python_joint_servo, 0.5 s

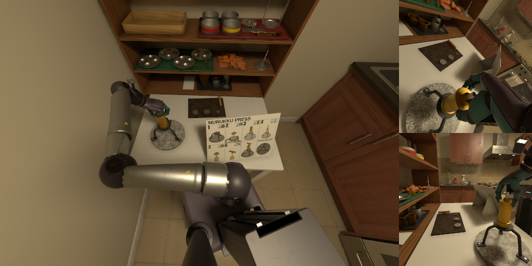R joints -69 80 -87 72 43 91 91, 544 200 238, 1 1 -100, -5 -100 -1, 51, tips 13 14 125, 23 79 125, 6 80 125, -10 43 56, -22 42 51. Torso joints 725. Base. Camera 7 135 835, 49 -16 -85, -31 -95 0
arm.servo_j([-1.211, 1.393, -1.527, 1.250, 0.753, 1.583, 1.584])
arm.gripper.move(0.051)
arm.move_thumb(0.013, 0.014, 0.125)
arm.move_index(0.023, 0.079, 0.125)
arm.move_middle(0.006, 0.080, 0.125)
arm.move_ring(-0.010, 0.043, 0.056)
arm.move_little(-0.022, 0.042, 0.051)
torso.move(0.725)
base.move(0.000, 0.000, 0.000)

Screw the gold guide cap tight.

arm.servo_j([-1.151, 1.408, -1.534, 1.163, 0.768, 1.719, 1.717])
arm.gripper.move(0.036)
arm.move_thumb(0.017, 0.038, 0.120)
arm.move_index(0.023, 0.067, 0.124)
arm.move_middle(0.006, 0.067, 0.123)
arm.move_little(-0.021, 0.041, 0.052)
